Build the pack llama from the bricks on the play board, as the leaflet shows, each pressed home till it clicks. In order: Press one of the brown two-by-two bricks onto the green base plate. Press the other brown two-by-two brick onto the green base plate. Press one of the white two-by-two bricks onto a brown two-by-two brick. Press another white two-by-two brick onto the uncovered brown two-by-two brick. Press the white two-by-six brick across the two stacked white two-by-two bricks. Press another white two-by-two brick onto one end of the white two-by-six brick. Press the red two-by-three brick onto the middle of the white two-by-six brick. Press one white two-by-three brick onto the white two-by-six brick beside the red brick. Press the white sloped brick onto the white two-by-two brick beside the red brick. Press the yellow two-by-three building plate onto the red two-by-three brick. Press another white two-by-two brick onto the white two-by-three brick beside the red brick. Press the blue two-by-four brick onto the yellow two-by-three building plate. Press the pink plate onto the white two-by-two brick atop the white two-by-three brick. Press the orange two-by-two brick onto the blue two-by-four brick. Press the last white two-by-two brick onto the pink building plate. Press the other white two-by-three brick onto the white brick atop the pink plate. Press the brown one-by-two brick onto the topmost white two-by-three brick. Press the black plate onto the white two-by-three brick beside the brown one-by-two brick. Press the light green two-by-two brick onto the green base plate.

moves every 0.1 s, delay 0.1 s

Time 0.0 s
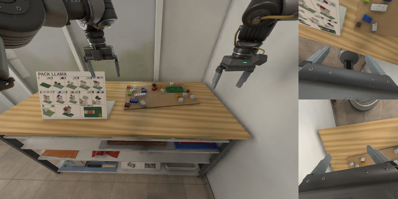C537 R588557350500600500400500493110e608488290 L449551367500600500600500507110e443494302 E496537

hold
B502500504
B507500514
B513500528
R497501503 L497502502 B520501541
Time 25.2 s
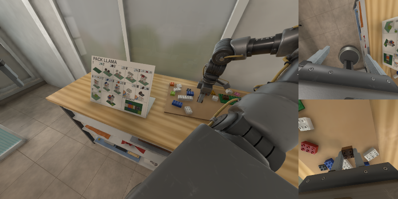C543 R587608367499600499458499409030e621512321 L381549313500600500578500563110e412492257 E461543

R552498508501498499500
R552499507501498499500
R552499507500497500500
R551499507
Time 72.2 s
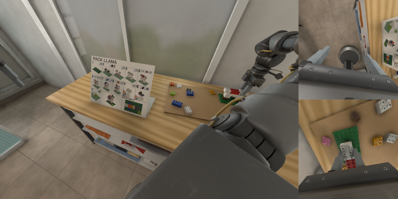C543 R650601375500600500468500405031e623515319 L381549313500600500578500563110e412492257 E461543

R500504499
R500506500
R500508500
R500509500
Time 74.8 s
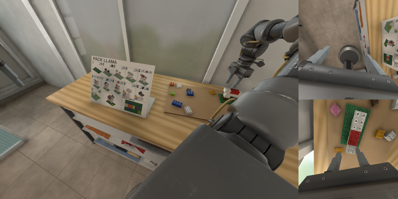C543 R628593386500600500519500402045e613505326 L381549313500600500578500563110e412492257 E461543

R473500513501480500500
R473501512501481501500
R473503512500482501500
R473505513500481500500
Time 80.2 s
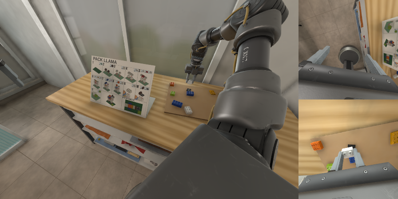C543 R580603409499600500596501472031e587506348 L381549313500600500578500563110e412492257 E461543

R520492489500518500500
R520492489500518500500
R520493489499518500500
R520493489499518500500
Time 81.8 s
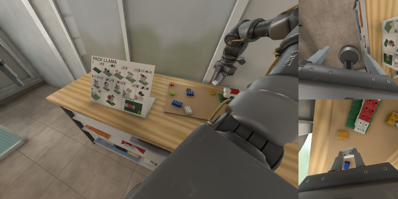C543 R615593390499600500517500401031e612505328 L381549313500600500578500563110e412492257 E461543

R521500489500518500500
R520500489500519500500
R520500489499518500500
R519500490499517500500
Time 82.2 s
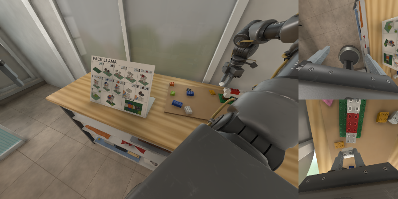C543 R625593385500600500485500401031e616507324 L381549313500600500578500563110e412492257 E461543

R517501491500516500500
R512503493500511499500
R507503496500506499500
R503502498500503500500
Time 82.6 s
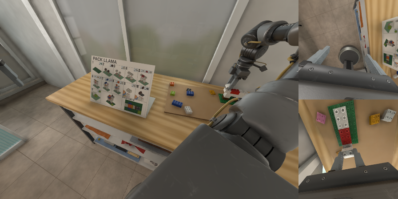C543 R630594382500600500469500405031e619509321 L381549313500600500578500563110e412492257 E461543

hold
hold
hold
R500501500
R500503501
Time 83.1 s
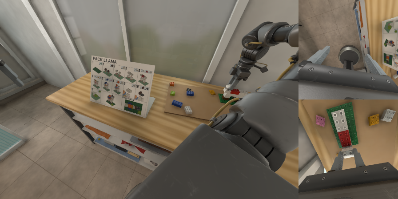C543 R631595381500600500468500405031e619509321 L381549313500600500578500563110e412492257 E461543

R500504501500499500500
R500504500
R500505499
R499505499
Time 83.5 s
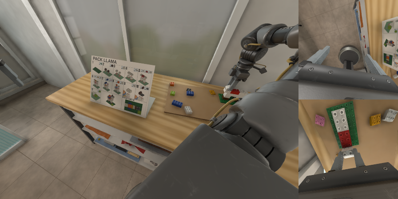C543 R631597382500600500468500405031e620510321 L381549313500600500578500563110e412492257 E461543

R500506500
R500508500
R500508500
hold
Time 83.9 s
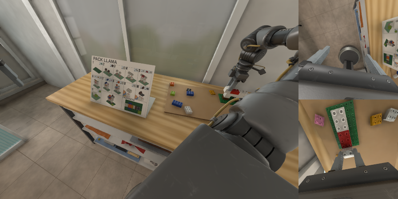C543 R631598382500600500468501405031e620511322 L381549313500600500578500563110e412492257 E461543

hold
R500503500
R500501500500500500513
R500500500
hold
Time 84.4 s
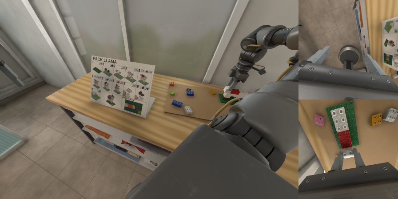C543 R631598382500600500468500405040e620511321 L381549313500600500578500563110e412492257 E461543

hold
R499499499
R499493499
R500487500500501500500
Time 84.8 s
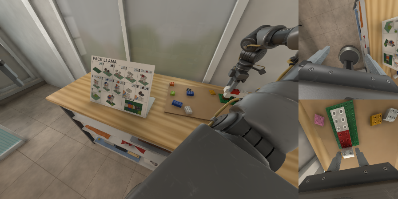C543 R631597382500600500468500405044e620510321 L381549313500600500578500563110e412492257 E461543

R499484502500504500500
R498484503500508500500
R497490505500512500500
R496497506500516500500
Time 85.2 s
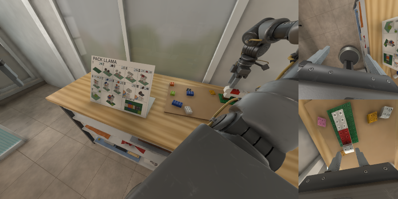C543 R630591383500600501458501409044e618508322 L381549313500600500578500563110e412492257 E461543

R495500507500518500500e495500508
R495500508500518500500e493498509
R495500508500518500500e494501509
R495502507500518500500e497504508
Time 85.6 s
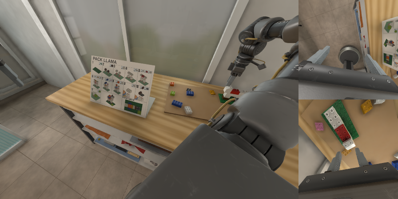C543 R628591386500600500435500424044e615508326 L381549313500600500578500563110e412492257 E461543

R496506507500518500500e497504507
R496509507500518500500e497504508
R495511508500517500500e498507508
R495511508500518500503
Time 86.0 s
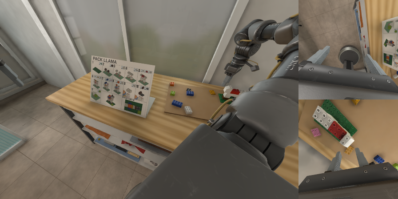C543 R626594390501600500417500445044e614511329 L381549313500600500578500563110e412492257 E461543

R495511507500518500500
R495512507501518500500
R496512507501518500500
R496511508500517501500e498509508
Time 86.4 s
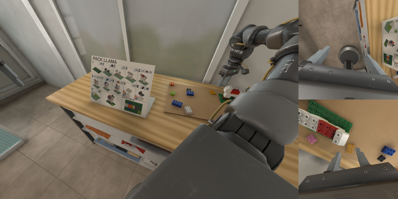C543 R624599393500600500405501470047e615516332 L381549313500600500578500563110e412492257 E461543

R495511508500518500500e495505509
R495512507500518500500e497507508
R495511507500517500500
R496511507500516500500
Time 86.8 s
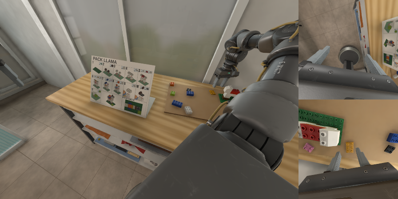C543 R622605396500600500400500496047e613520336 L381549313500600500578500563110e412492257 E461543

R497509505500513500500
R498506503500509500500
hold
R499500500501501500500
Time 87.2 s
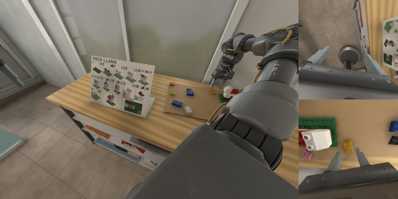C543 R621607398500600500401500510047e613523338 L381549313500600500578500563110e412492257 E461543

hold
R500500500500500500500
hold
hold
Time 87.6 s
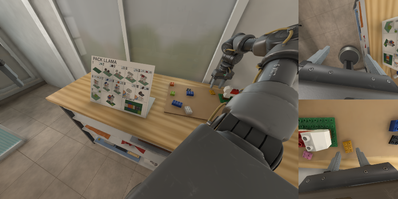C543 R621608398500600500401500510047e613523338 L381549313500600500578500563110e412492257 E461543

R500508500
R500516500
R500524500
R500525501
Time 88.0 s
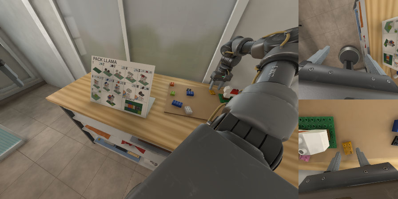C543 R621614398500600500401500510047e614527339 L381549313500600500578500563110e412492257 E461543

R500518500
R500509500
hold
hold
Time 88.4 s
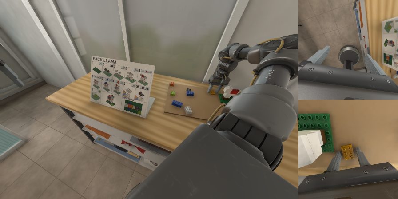C543 R621619398500600500401500510047e615530339 L381549313500600500578500563110e412492257 E461543

R500499500500500500460
R500500500500500500460
R500500500500500500460
R500499500500500500461
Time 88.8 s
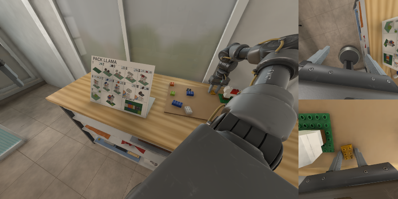C543 R621619398500600500401500510031e615530339 L381549313500600500578500563110e412492257 E461543

hold
hold
R500499499
R500494499
